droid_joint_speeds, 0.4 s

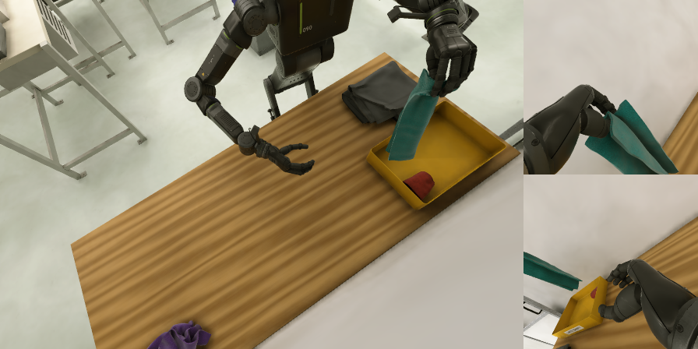R joints 3 55 -19 102 140 -24 -5, 457 -216 1006, 14 98 -14, 99 -14 0, 50, tips 15 15 124, 21 79 126, 4 80 125, -12 80 122, -27 82 109. L joints 73 29 -45 112 33 -74 41, 556 62 1276, 57 -23 -79, -73 29 -61, 2, tips 12 -41 123, 22 -57 126, 4 -60 127, -13 -50 121, -28 -52 109. Torso joints 371. Base. Camera 821 -421 1786, -42 3 -91, 37 92 -14

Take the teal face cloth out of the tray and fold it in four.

[0.02, 0.00, -0.02, 0.00, -0.01, 0.02, 0.01, 0.48, 0.000, 0.000, 0.000, 0.000, 0.000, 0.000, 0.000, 0.000, 0.000, 0.000, 0.000, 0.000, 0.000, 0.000, 0.000, 0.00, 0.02, 0.00, 0.00, 0.01, 0.02, 0.00, 1.00, 0.000, 0.000, 0.000, 0.000, 0.000, 0.000, 0.000, 0.000, 0.000, 0.000, 0.000, 0.000, 0.000, 0.000, 0.000, 0.000, -0.037, -0.206, 0.132]
